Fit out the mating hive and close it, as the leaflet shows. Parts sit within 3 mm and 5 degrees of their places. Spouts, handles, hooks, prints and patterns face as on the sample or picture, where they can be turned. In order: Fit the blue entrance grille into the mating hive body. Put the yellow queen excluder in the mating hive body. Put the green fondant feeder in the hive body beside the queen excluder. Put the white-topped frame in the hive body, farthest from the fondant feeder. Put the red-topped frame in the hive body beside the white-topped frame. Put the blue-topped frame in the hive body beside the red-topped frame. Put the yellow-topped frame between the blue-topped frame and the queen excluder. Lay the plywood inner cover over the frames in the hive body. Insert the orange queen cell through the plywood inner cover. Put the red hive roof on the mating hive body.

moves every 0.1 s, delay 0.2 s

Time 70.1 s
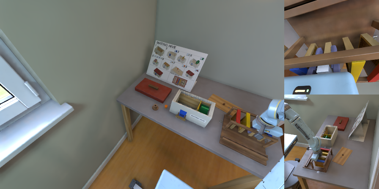C545 R646651329501600501415501553025e603546285

R502485506
R505477510
R506475510
R505479507
R504485504
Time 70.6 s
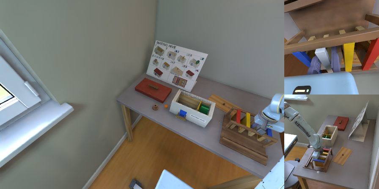C545 R647644332501600501415501553025e602544284

R503491501
R502495499
hold
hold
R500500500500500501485
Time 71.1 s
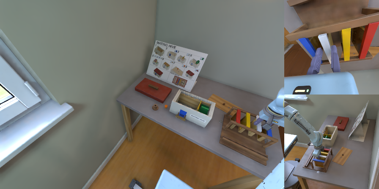C545 R649638333501600501415501553025e601543283

hold
hold
hold
hold
hold
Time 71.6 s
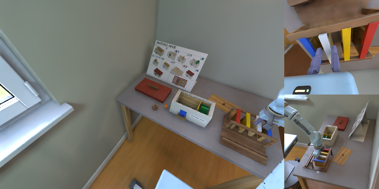C545 R649638333500600501415500553025e601543283

hold
hold
hold
hold
hold
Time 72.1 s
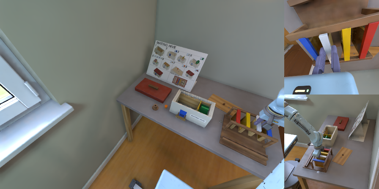C545 R649638333500600501415500553015e601543283

hold
R500488500
R499476501
R497463502
R492457504
R481457510
R470466516
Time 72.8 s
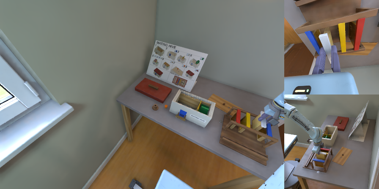C545 R648626334501600501415500553015e598540281

R461478521
R455489522
R453496524
R453498524
R453499524
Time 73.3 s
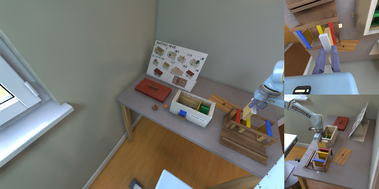C545 R629613343501600501415500553015e587534279

R453499524
R452499524
R453498524
R454498524
R453499524
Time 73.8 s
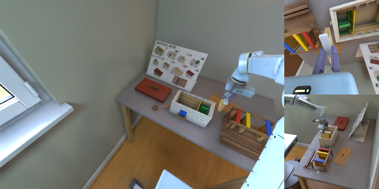C545 R602612356501600501415500553015e576533284

R452499524
R453499524
R452498524
R453499524
R457503522
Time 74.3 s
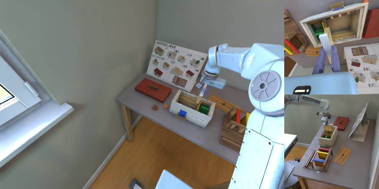C545 R577611369500600501415500553015e566536291

R465509518
R479514511
R492517504
R498513501
R500508500499500500500
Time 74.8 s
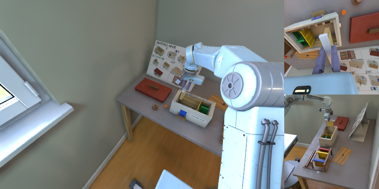C545 R559615378500600501415500553015e558541299

hold
hold
R500499500
hold
hold
R500509500
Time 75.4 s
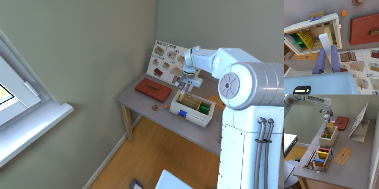C545 R558618378500600500415500553015e558543300

R501519500
R501528501
R500531500
R500531500
R500528500
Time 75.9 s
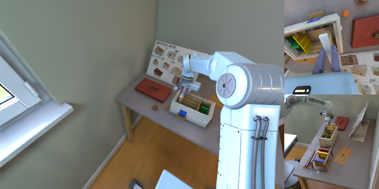C545 R559627379500600500415500553015e558545303

R500521500
R499514500
R499509500
R500506500500500500510
R500503500501500500506
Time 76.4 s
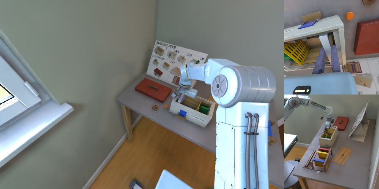C545 R558639379500600500415500553015e559549307

hold
R500500500500500500500
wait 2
R500491500
R501482499500500500510
R509479495
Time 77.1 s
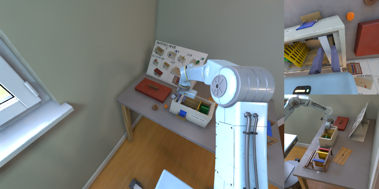C545 R558640379500600501415500553021e559549307

R520482490
R533489483
R541496478
R545499476
R546499475
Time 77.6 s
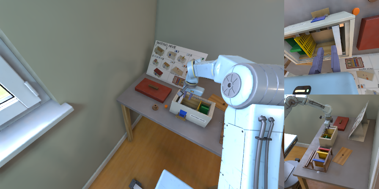C545 R567631374500600501415500553021e563544301

R546499475
R546500476
R546500476499500500500
R545499477
R545499476
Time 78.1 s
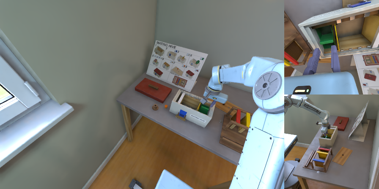C545 R592631361500600501415500553031e574539293

R545499476
R541500478
R537500480
R527500486
R518500491
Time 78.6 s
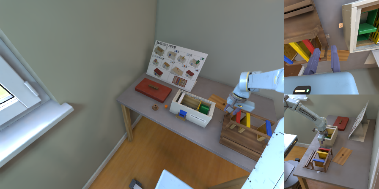C545 R616631349500600500415500553031e584537287

R510500495
R506499497
hold
R501500499
hold
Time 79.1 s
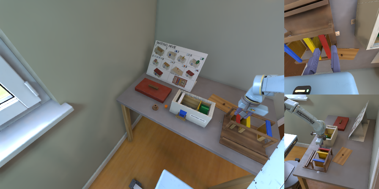C545 R625631344500600500415500553031e588538284

hold
hold
R501509495500500499494
R501519491500500498500
R501529492
R501535496
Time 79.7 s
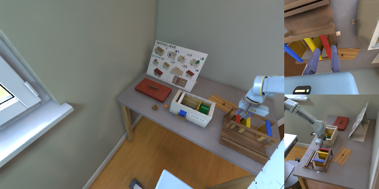C545 R626632343501600500415501553031e589538284

R501535499
R500528499
R500519499
R501513499
R502509499
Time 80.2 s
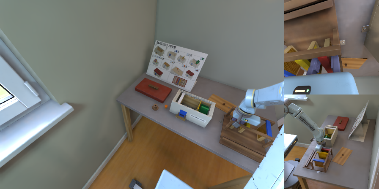C545 R626649341502600500415502552025e593543290

R502507499
R502503499
R502501499
hold
R501501499500500500475
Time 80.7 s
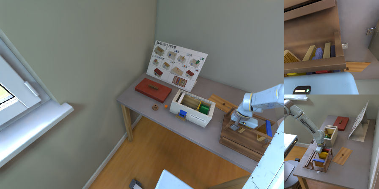C545 R627653340502600500415502553025e594545291

hold
hold
hold
hold
hold
